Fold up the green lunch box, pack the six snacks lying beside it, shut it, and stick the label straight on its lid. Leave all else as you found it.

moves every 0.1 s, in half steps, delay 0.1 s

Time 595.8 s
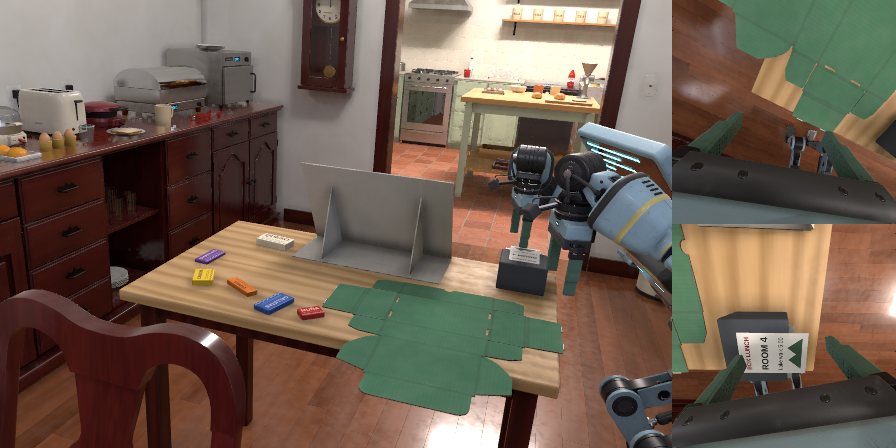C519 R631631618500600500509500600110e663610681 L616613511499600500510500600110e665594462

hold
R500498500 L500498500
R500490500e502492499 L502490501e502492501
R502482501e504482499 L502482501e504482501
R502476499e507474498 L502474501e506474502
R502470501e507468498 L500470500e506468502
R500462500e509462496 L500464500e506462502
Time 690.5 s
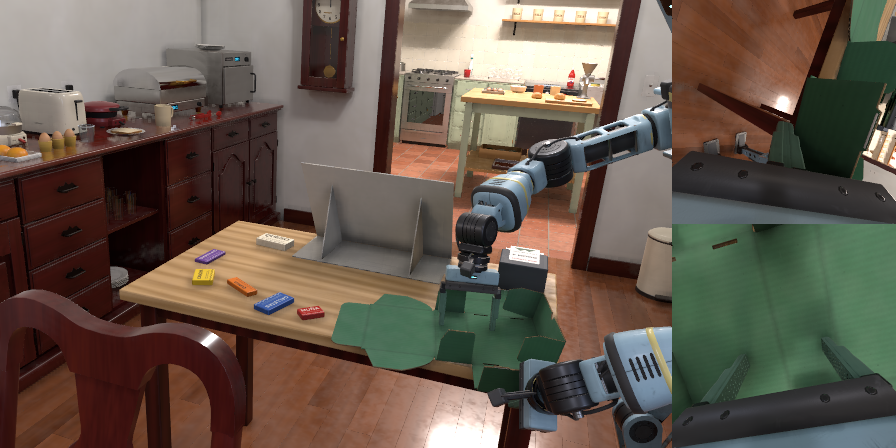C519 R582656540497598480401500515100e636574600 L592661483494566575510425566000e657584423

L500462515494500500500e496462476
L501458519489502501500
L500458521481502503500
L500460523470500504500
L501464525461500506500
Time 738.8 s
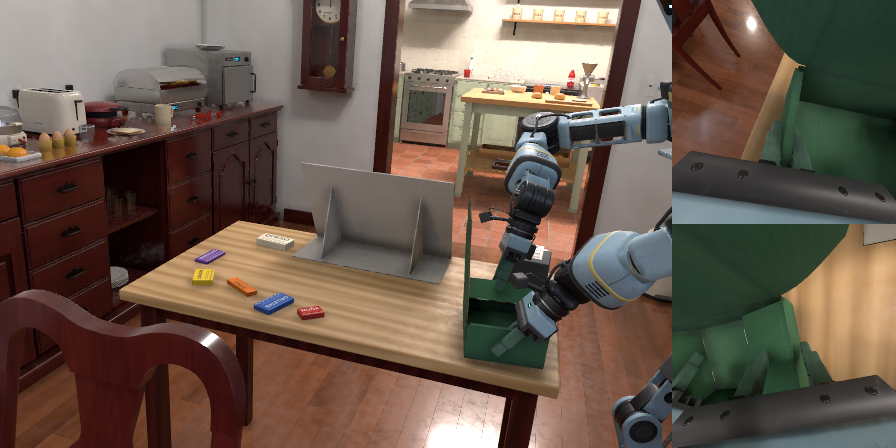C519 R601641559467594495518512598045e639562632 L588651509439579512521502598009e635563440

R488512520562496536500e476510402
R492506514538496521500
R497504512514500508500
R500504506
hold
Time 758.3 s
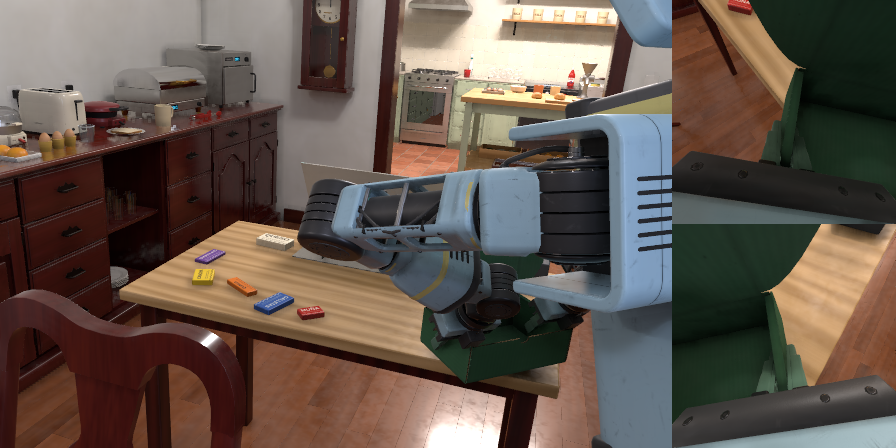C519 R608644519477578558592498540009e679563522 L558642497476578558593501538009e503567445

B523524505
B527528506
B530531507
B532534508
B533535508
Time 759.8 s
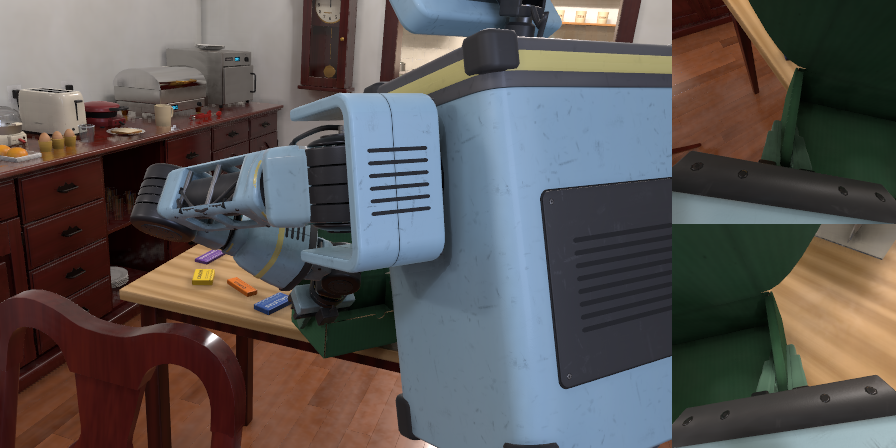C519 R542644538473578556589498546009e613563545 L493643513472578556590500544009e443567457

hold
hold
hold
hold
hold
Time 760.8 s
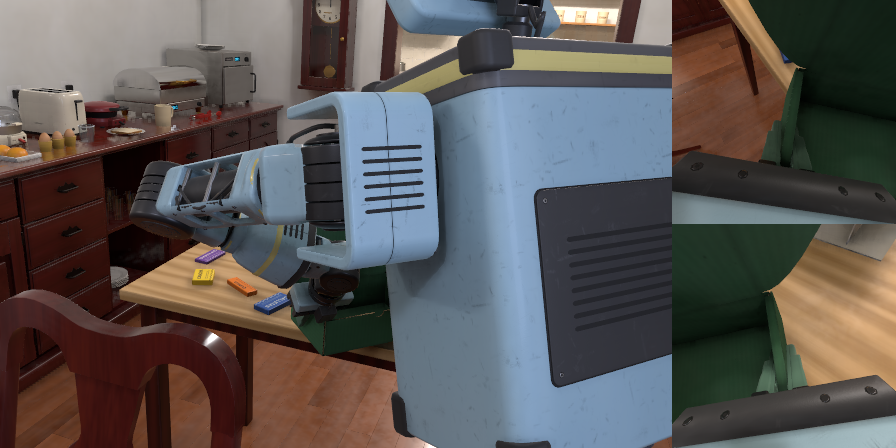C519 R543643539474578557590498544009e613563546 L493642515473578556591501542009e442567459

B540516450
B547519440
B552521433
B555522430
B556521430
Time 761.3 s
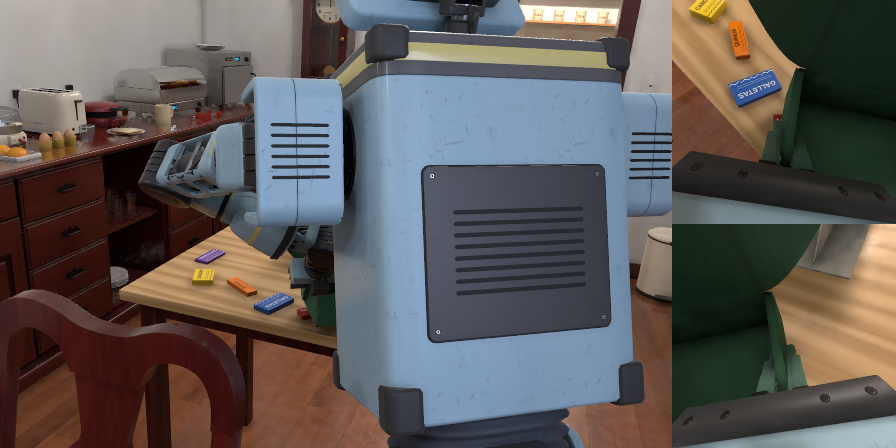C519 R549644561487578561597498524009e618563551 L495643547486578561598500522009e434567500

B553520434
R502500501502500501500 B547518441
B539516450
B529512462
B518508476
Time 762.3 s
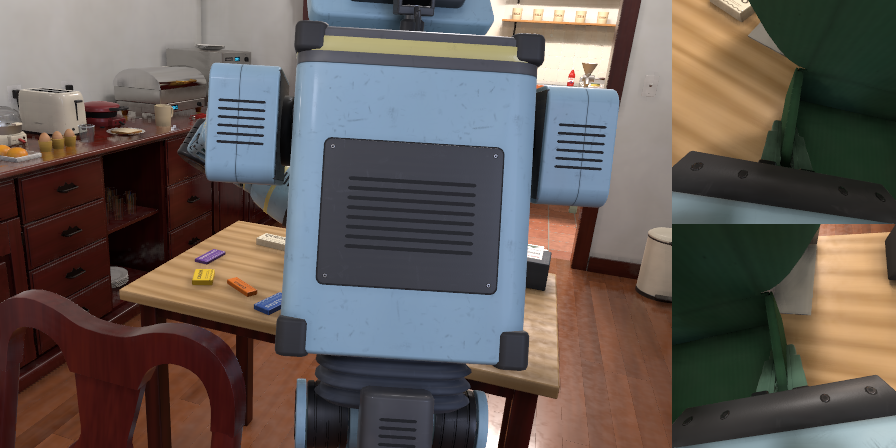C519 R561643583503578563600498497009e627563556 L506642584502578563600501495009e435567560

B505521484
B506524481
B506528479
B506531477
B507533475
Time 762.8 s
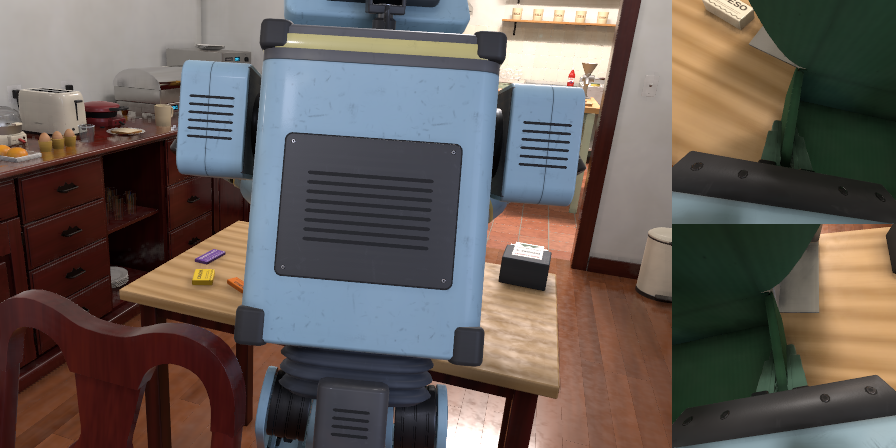C519 R556644584508578562599498490009e620563553 L501643589507578562599501489009e429567569

B507534473
B507535473
B508536473
B508536472
B508536472
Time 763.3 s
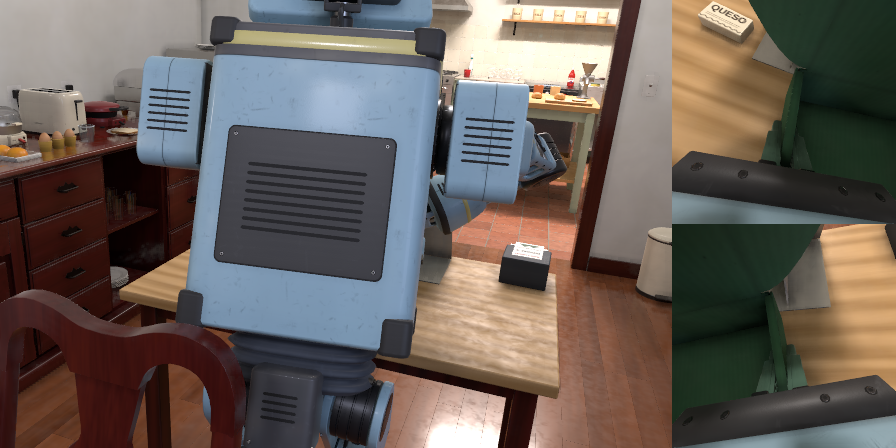C519 R548644586514578561598498480009e609563548 L494643597513578561598500478009e421567583

B507534474
B506532476
B506530477
B506527479
B505524482
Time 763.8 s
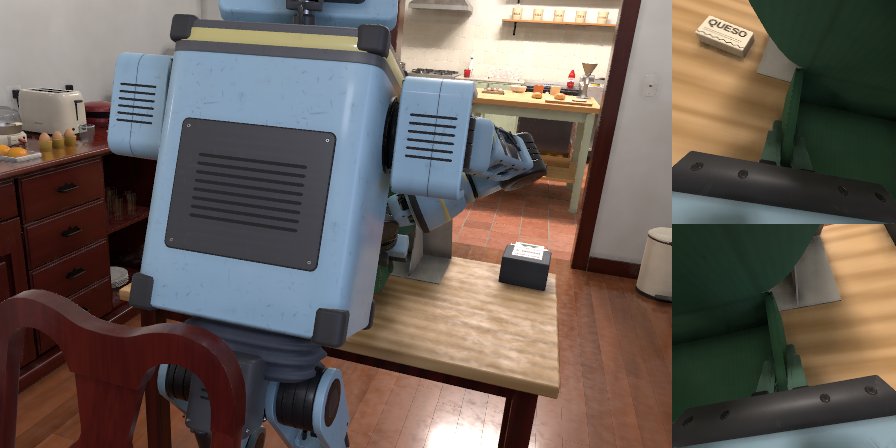C519 R541644588520578559596498470009e597563545 L488643605519578559595500469009e414567599

B504520485
B503515488
B502510492
B501506496
hold
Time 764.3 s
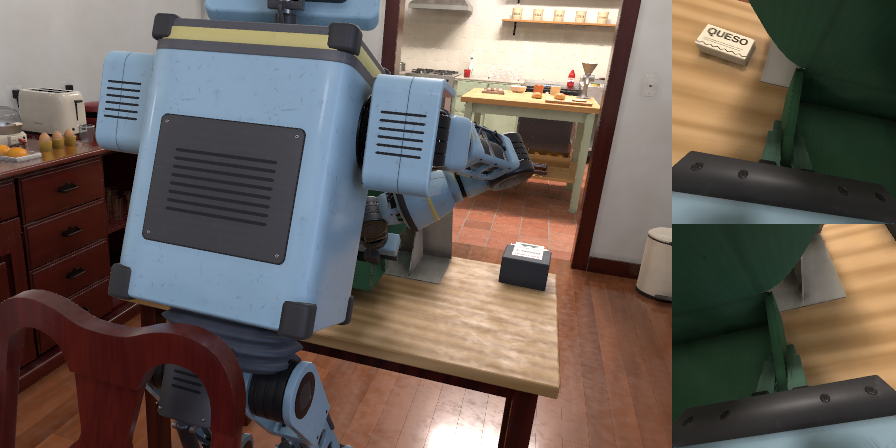C519 R537644590523578558594498466009e591563544 L485643609522578558593500465009e411567607

hold
hold
hold
hold
R510512494502498501500 L508512492499498502500
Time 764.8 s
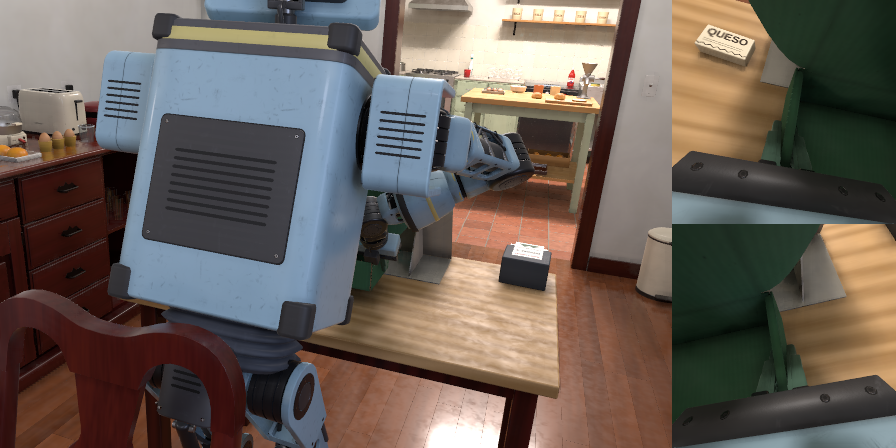C519 R537644590523578558594498466009e591563544 L486643609522578558593500464009e411567608

R521524491502496501500 L519524485499496502500
R526530489502494501500 L522532479499496502500
R524528490501494498500e515518477 L519530483499496502500
R512524495e507524481 L511526491
R502518499e502524486 L503520497
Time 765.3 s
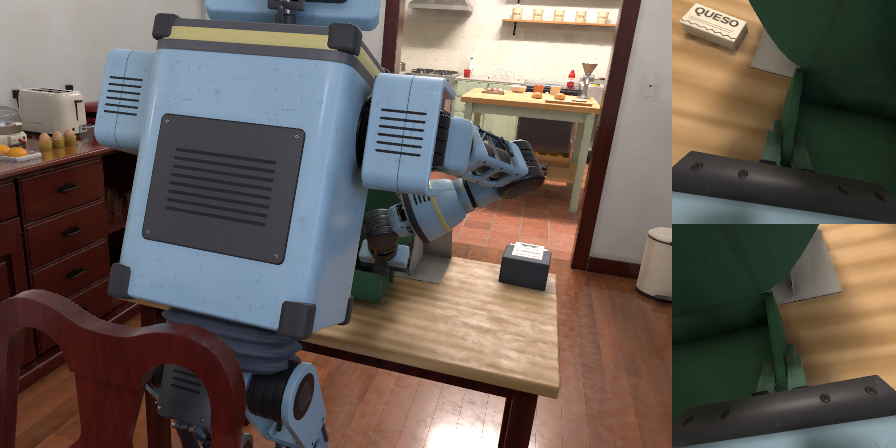C519 R543651588520578559595498469009e595566539 L490649605520578559595500468009e417574606

R500508500 L500510500
hold
hold
R500500500502500499536 L500500500502500499536
R499490498 L499492498
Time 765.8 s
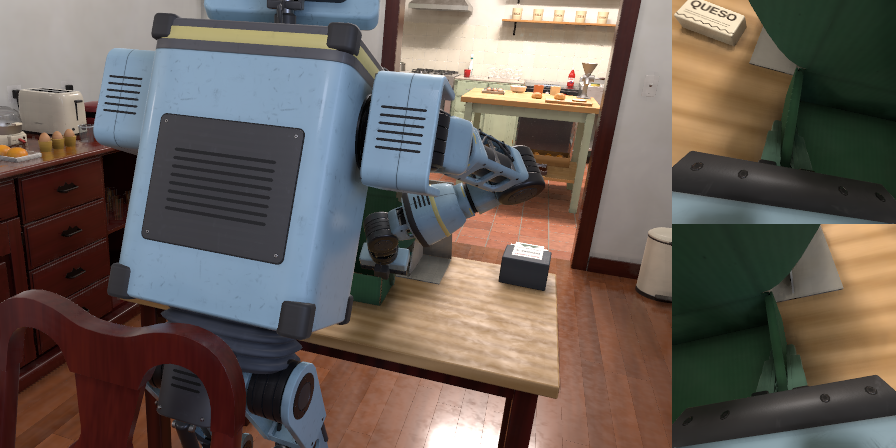C519 R543652588520578559595498469009e595568537 L490651605520579559595500468009e418575605

R496468486 L496468486e500484506
R491442474 L491442473e499474510
R486426461 L488426461e497472510
R483422456500500500500 L485420456499504504500e499468510
R478428467495504503500 L483428472497522518500e498446516
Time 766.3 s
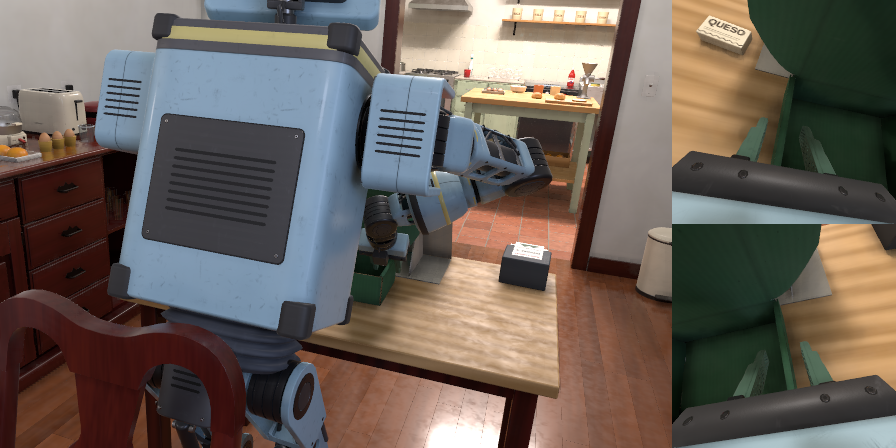C519 R540638581521578559595498469045e598564536 L488637598520578559595500467045e417570607

R466438482490506507500 L478442490495542534500e488424520
R435458482485508510500 L453460497491562545500e460408518
R406476473483510510500 L424474495490578551500e433402508
R389492467481512509500 L409486491488586549500e418408498
R389498467483512510500 L407494490486588544500e415416486
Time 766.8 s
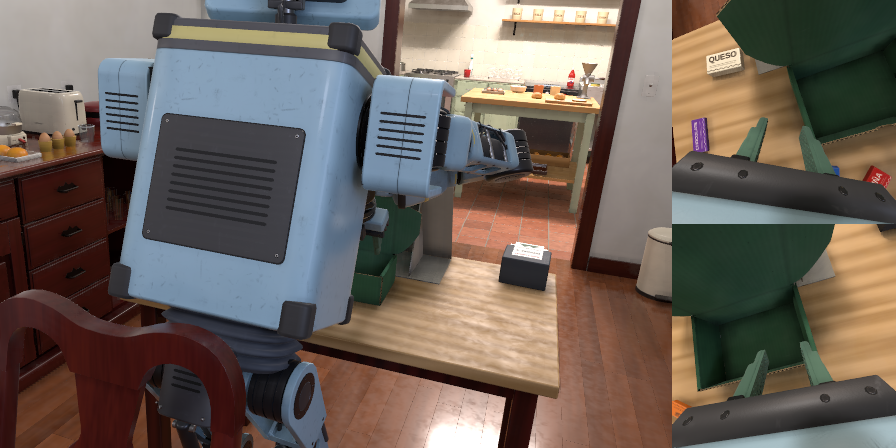C519 R523626574518586548593501463045e591560544 L475625594517588544559527423045e409549611

R395502468483512510500 L411500491485584539500e417428479
R402498470485510510500 L419498492484580533500e427434473
R412500473485510508500e420526532 L427500492487574525500e435444471
R424502476486508506500e427502531 L436500492488566520500
R429502480488508507500e432496527 L441500494489562518500
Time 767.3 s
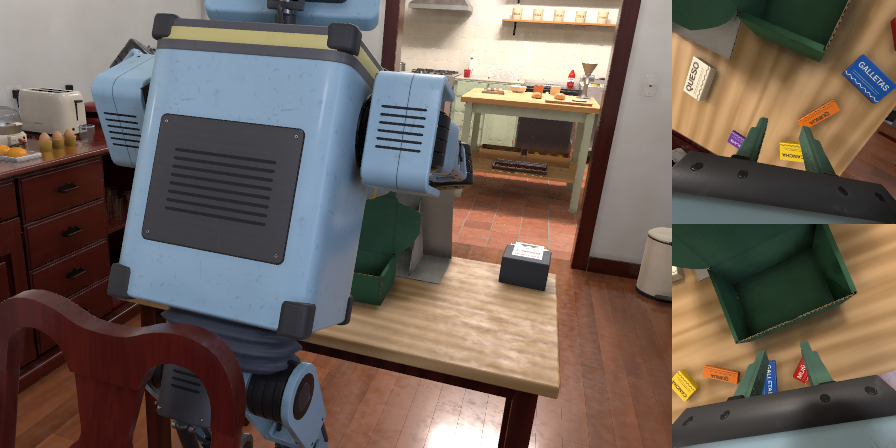C519 R496626565515594532588502453045e566570557 L452625592512597520481522404045e387530605

R433508481490508507500e440512514 L443502496488560513500e444484470
R439520481490506506500e445528503 L443504496487558511500e424514462
R441528481488506505500e448530500 L443506494487558509500e422528459
R447534483488508505500 L445512495488560507500e434530461
R469544491490508506500 L449526496486566506500e450534469
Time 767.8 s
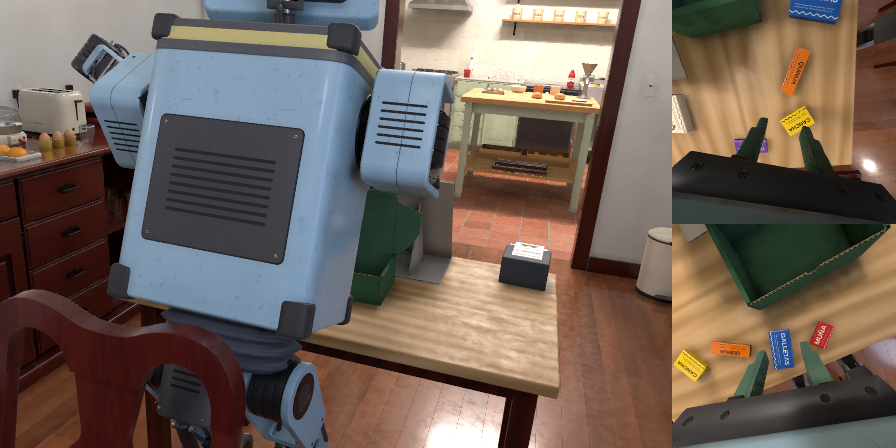C519 R478631559512597521584501446045e549574561 L436626590508600503430507429045e369528595

R488550497492506506500 L452538495484570504500e467534478
R496542499493504504500 L462546495485568502500e484532491
R498522499 L480554498484566500500e500544506
L492546500486552498500e513538514
R500500500 L498524499492526498500e508518508
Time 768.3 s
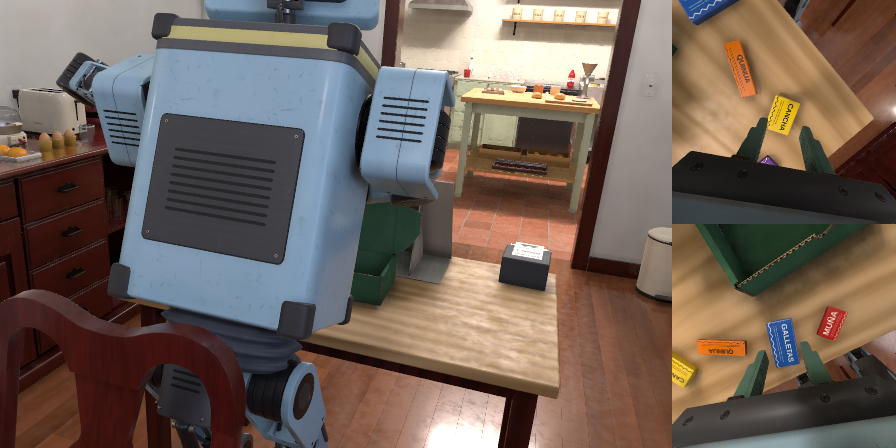C519 R475640558510598514582500443045e546580558 L427638589502599484401499483045e362539590

hold
hold
hold
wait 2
R500498500
R500496500 L499498498
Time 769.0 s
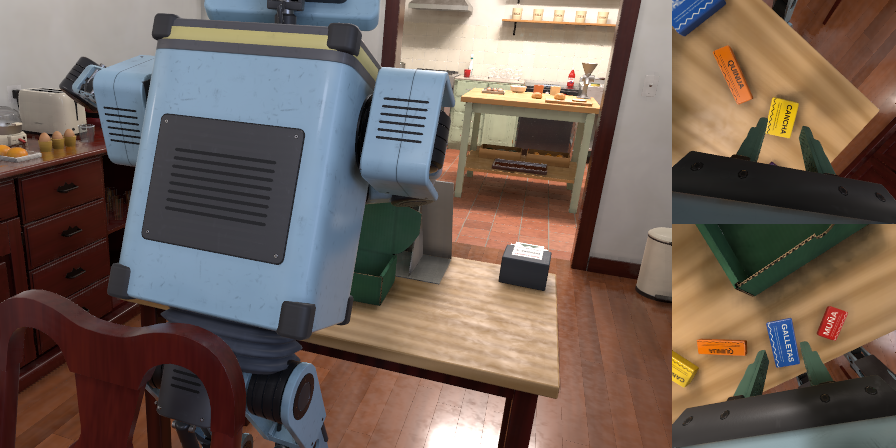C519 R475640558510598514582500443045e547580559 L427639589502598482401500489045e363541591

hold
L500500500
hold
R500504500500500500531 L500504500500500500533
R496530501500502500500 L502530501e503526503
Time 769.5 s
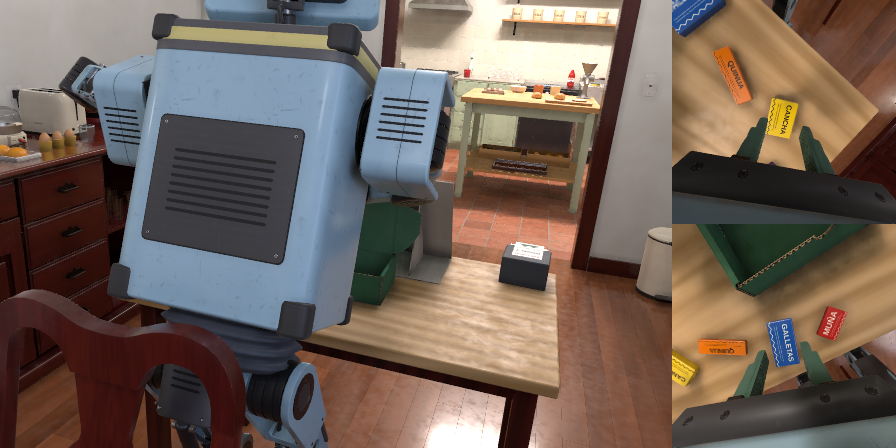C519 R475640558510598514582500443045e547580559 L427639589502598482401500489046e363541591

R491558502500506500500 L504558501500498500500e512544510
R494564500 L502564501e512548508
R498554499 L499554502e508544502
R500538500 L500538500e504532499
R500526500 L500526500e502522499
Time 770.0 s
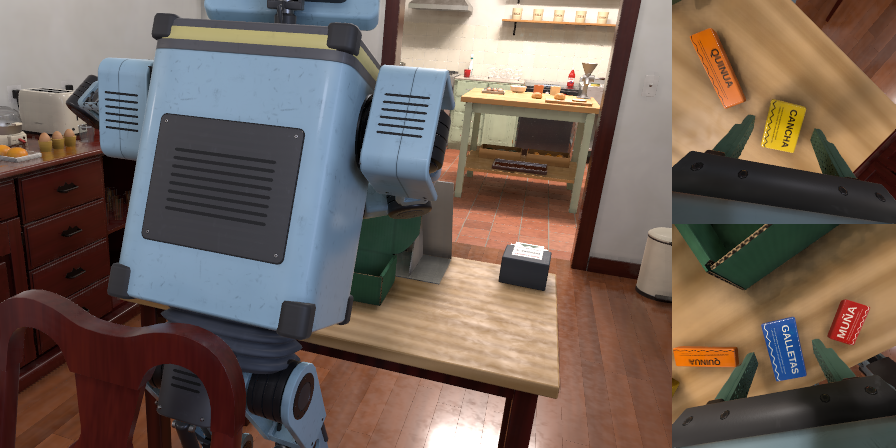C519 R474654558510598514580500440076e545586556 L427653589502598482401500489078e365551593

R500514500
L500504500
L500500500
hold
R500500500500500500464 L500500500502500501464
L500500500
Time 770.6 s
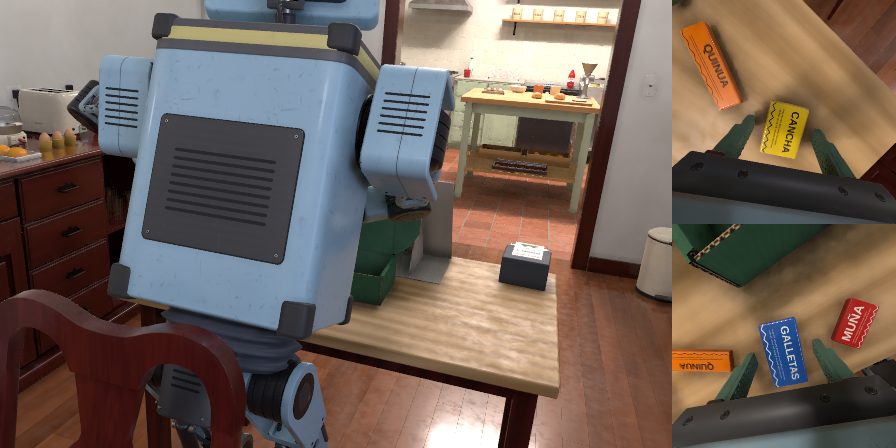C519 R474656558510598514580500441076e544587555 L427655589502598482401500488078e365554593

hold
hold
hold
hold
R500498500 L500498500
R500484500 L500484500e488500490
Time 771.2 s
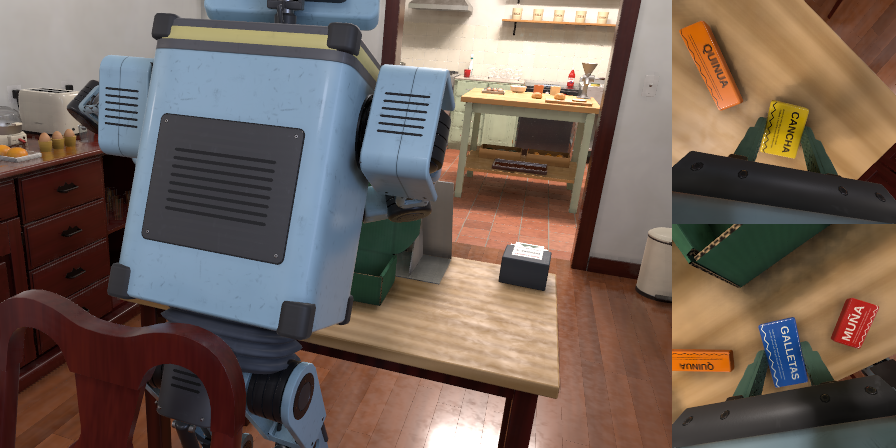C519 R474656558510598514580500441046e544587555 L427655589502599483401500488049e365554593

R500464500 L500466500e480496484
R500442500 L500444500e474486480
R500430500 L500430500e472476480
R500450500 L500450500
hold
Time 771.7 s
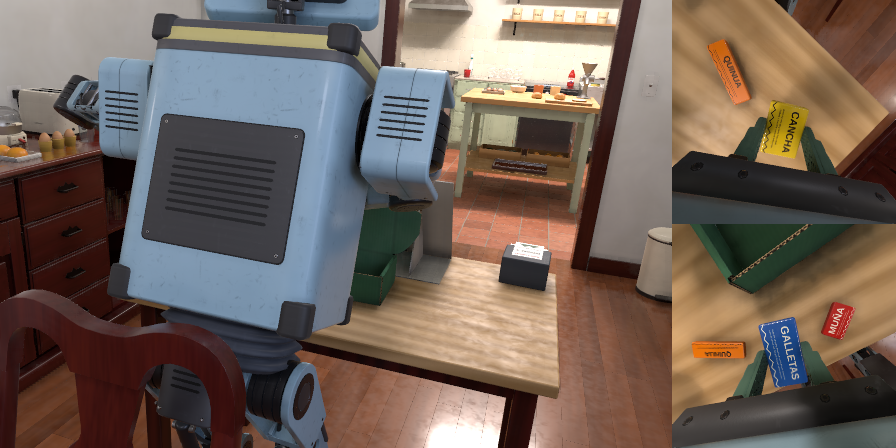C519 R474643558510598514580501440046e545583558 L427642589502599484401500488049e360551588

L502498501
L502500501
hold
hold
R509472507500496500500
R523446515500492500500
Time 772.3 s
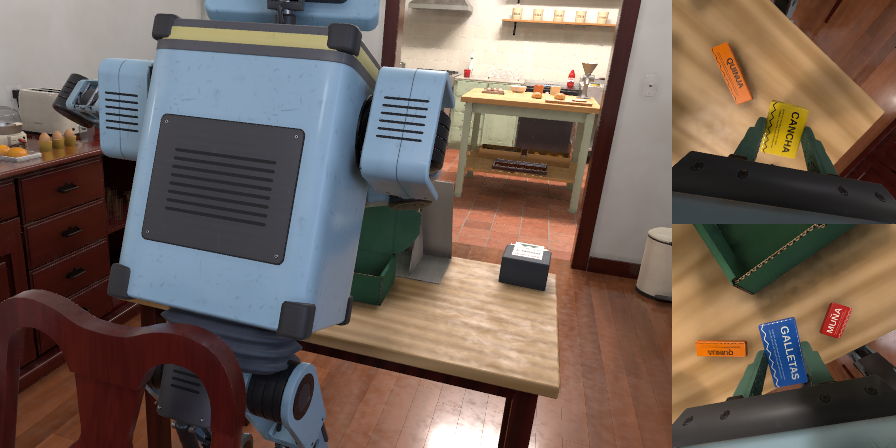C519 R474642558510598514580500440046e545582558 L427642589502599483401500489049e359550588

R553452534500488500500
R580470548500484500500e586454497
R594486556500484500500e597456488 L500500500
R598494559500484500500e594464477
R596500558498484499500e588468469
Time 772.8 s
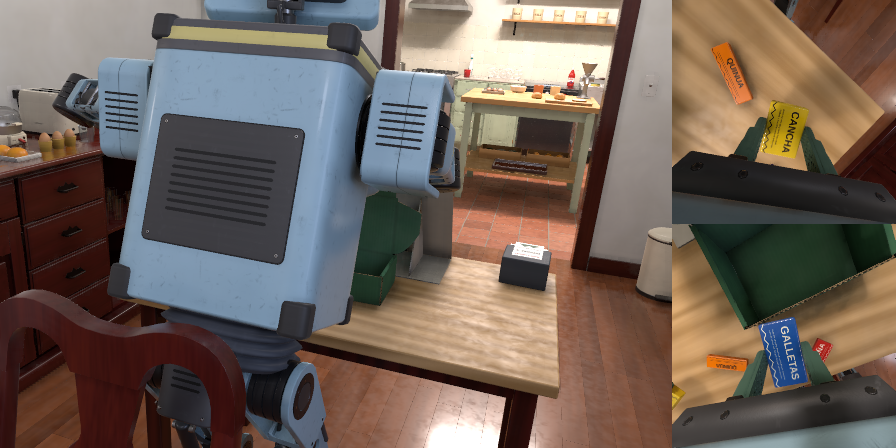C519 R490632569508598515587501451046e563571558 L427642589502599483401500489049e359550588

R596500558500486500500e580468467
R598500559502486499500e574470465
R596500556501484498500e564474464
R581498550500486500500e551476467
R564500539500490500500
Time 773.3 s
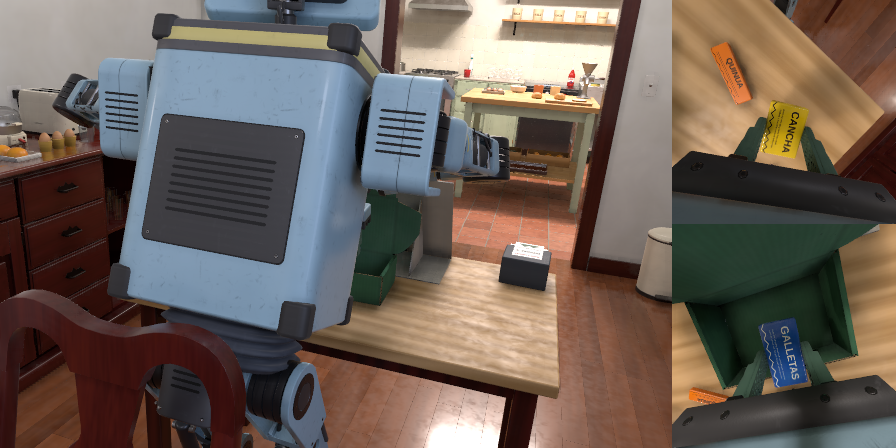C519 R517632585506598516593500464046e585563549 L427642589502599483401500489049e359550588

R536500520
R510500507
hold
R500500500
R500508500
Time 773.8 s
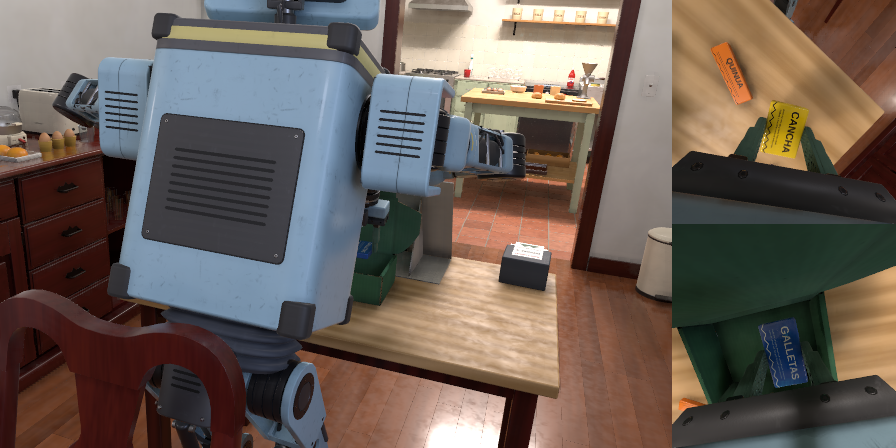C519 R525632591505599516595500469046e589561546 L427642589502599483401500489049e359550588

R498544501
R495582503
R497592503e482546499
R499580502e484538500
R500554500e488526497
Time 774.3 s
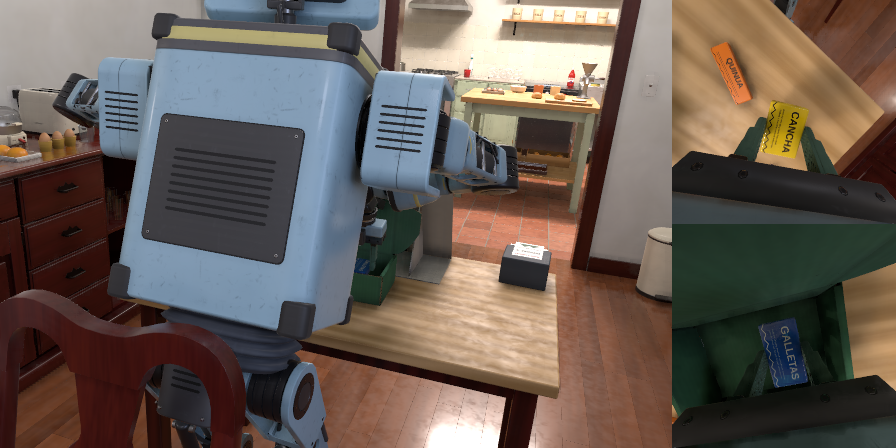C519 R525647591506599516595500468046e586569545 L427642589502599483401500489049e359550588

R498530499
hold
hold
R500500500
hold
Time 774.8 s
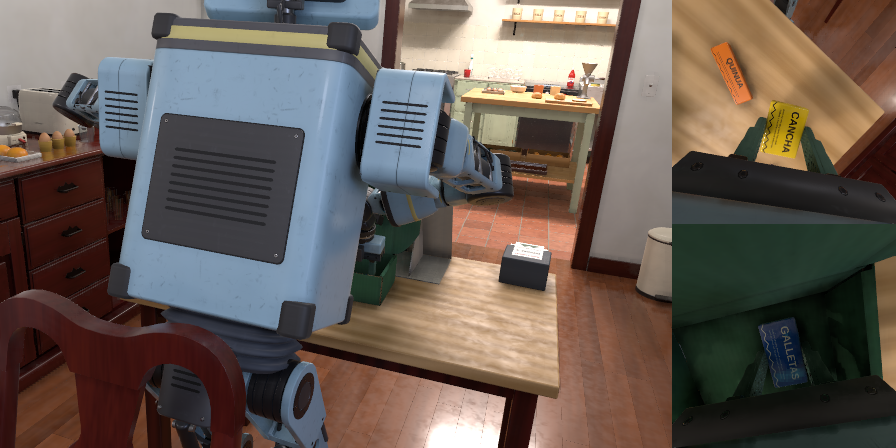C519 R525655591506598516595500469046e584573545 L427642589502599483401500489049e360550588

R500500500500500500515
hold
hold
hold
R500494500
R500470500
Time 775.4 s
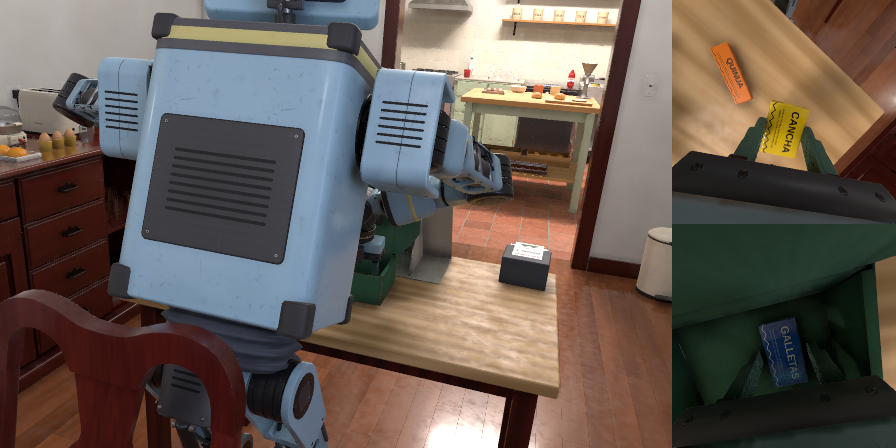C519 R525655591506598516595500469061e584573545 L427642589502599483401500489049e359550588

R502440501
R502404501e521448506
R500386500e521436508
R500424500
R500474500
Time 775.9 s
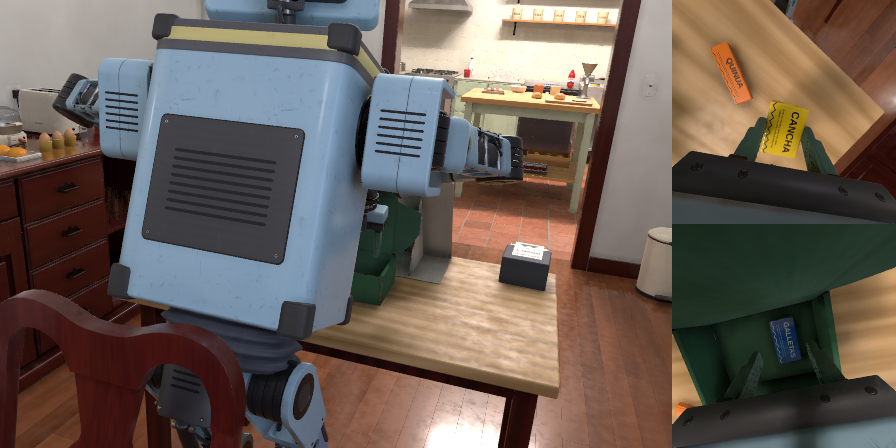C519 R525633591505598517595500469061e589563546 L427642589502599483401500489049e359550588

hold
hold
R480500474500514500503 L502466501501472504500
R461500445499528502500 L508434500504444507500
R449500430498536501500 L531424502508430508500e497488497
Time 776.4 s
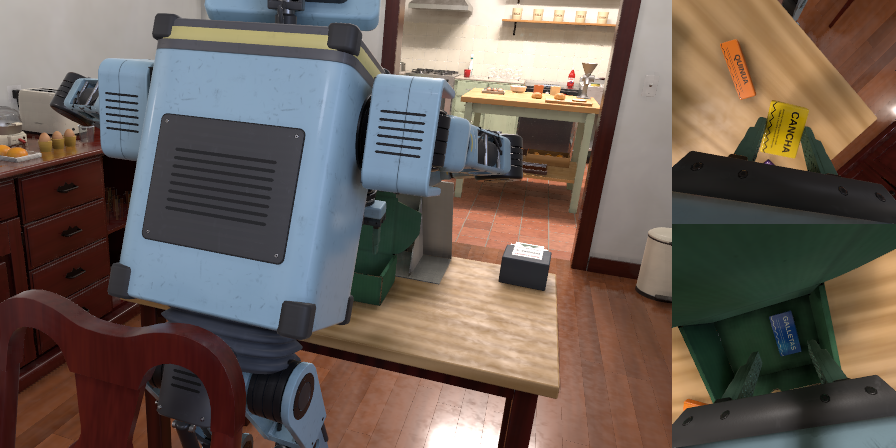C519 R522632587506599516592500462064e588562546 L428637589502599484404498474049e358549587

R445500422498540499500 L557430506507422510500e523496523
R445502422498542499500 L577450507506420508500e551494548
R446502425500540500500 L587476508507422506500e573506558
R446502425500540500500 L595492510507422504500e582532556
R443504422500542500500e444544515 L601496510508416502500e586564547
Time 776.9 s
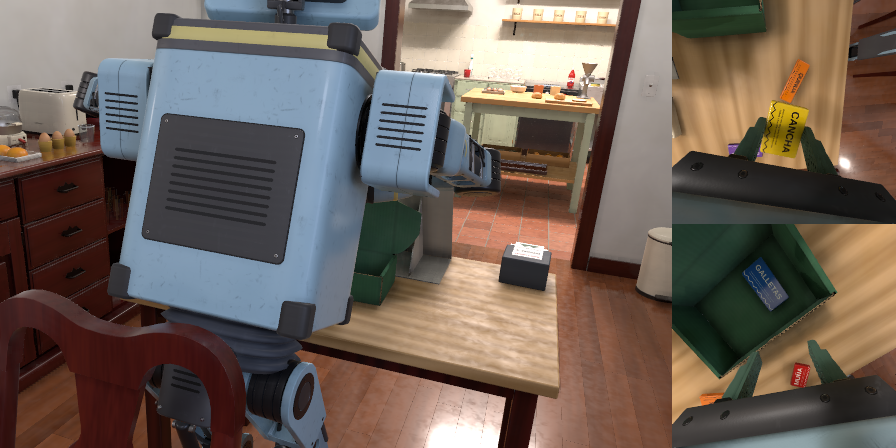C519 R507632566511599512572500430064e579571550 L446623591503600494446496416049e367548595

R444514420500544500500e437552511 L606500509508412502500e594584537
R457528440501540498500 L609500510508410500500e603568531
R474542461501532498500 L614502509509408498500
R488532482500518500500 L618500510510406494500
L618502510508406492500
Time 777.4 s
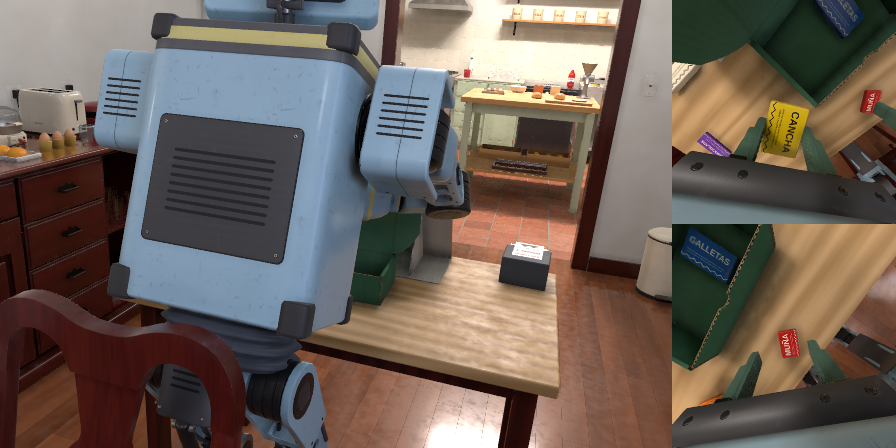C519 R496639550516598508543500410064e565584551 L476623594504600504528503404049e395564606

R500502500 L618506510509404490500e617520506
R500500500500500500500 L612516509507404490500e611518496
L583534509508416488500e579532485
L548550505507434490500e543542481
L520540504504462493500e516528488
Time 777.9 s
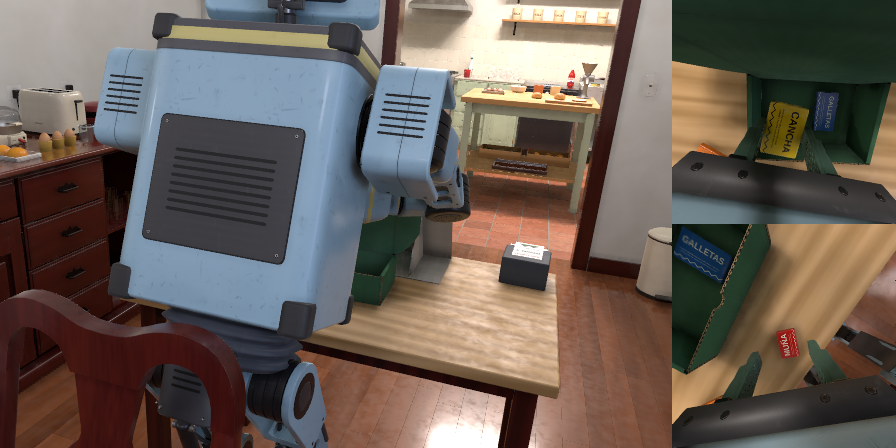C519 R496640550516598508542500409064e565585550 L504628596505599515591502458049e424572606

hold
L498502501501498498500
hold
hold
R498532493500504500500 L503544505
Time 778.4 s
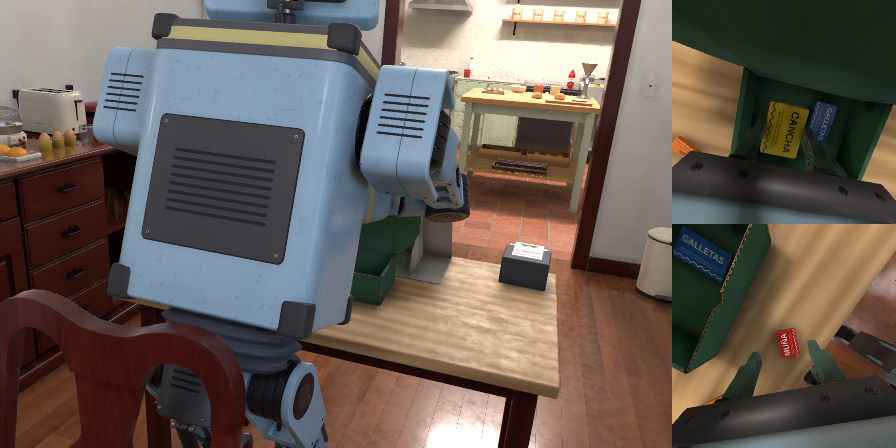C519 R496640550516598508542500409064e565585550 L506632597506598516595500469049e427576604

R494564490500506500500 L504586509
R496566493 L501596504
R499552498e496516491 L499580502
R500538500 L500556500
R499522502 L500530500
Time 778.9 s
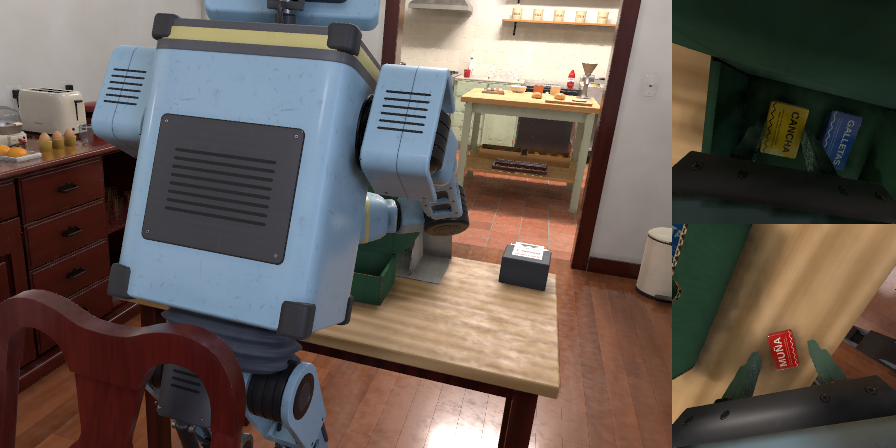C519 R495654548516598507540500408064e564591547 L506652598505599516595500469049e427585600

R500510500 L500512500
hold
hold
hold
R498500499500500500464 L498502499499500502515
Le503494503
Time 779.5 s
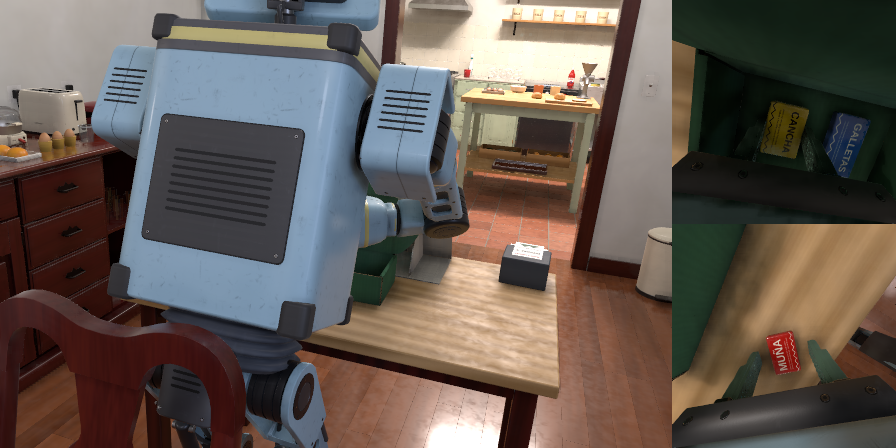C519 R495656548516598507540500408064e564592546 L506654598506598517595500469049e427586599

R500500500
L502498501
hold
hold
hold
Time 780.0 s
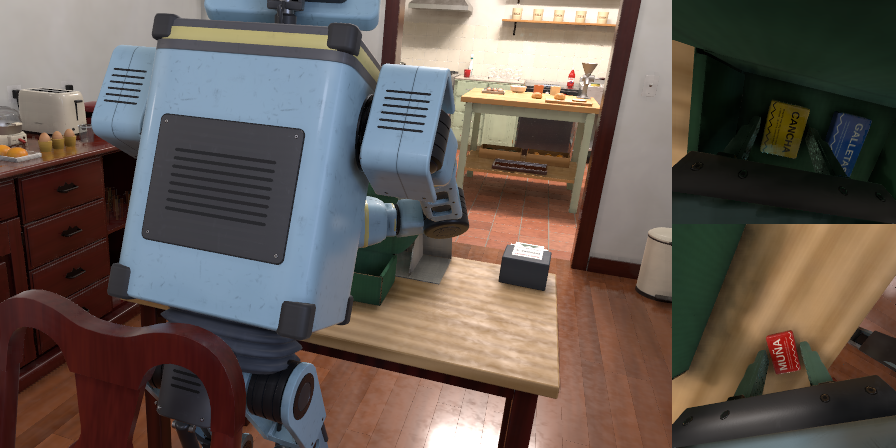C519 R495656548516598507540500408038e563592546 L506654598505599516595500469064e428586599

hold
R500492500 L500484500
R500474500 L500456500
R500452500 L499422502
R500432500e503474518 L502388501e497448526
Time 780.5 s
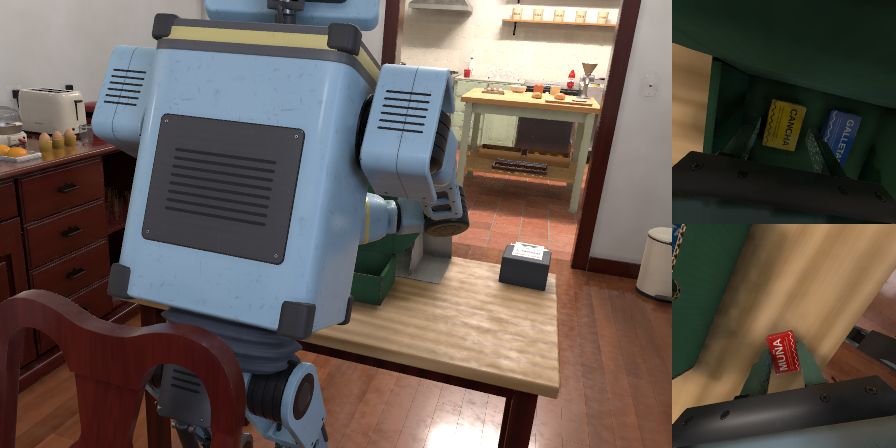C519 R495652548516598507540500408035e564591547 L506648598505598516595500469064e427584600

R502440501e501474517 L502400501
R500472500 L500452500500500500500
R500496500
L500500500
hold
L495484496499508502520
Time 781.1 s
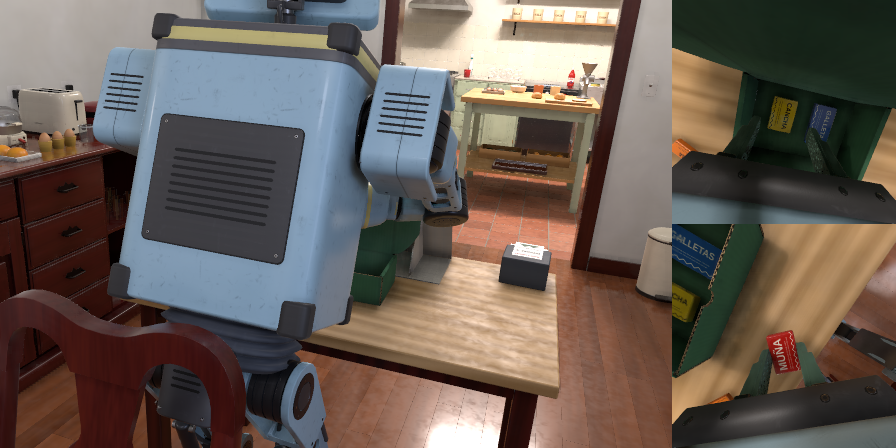C519 R495642548516598507540500408035e564587549 L506632598506598517595500469064e427576604

L482458489498522501500
L455450477497536503500
L420468459497546503500
R503484505500492500500 L397488473495550503500
R510456515499478502500 L390496513495552503500e380470499
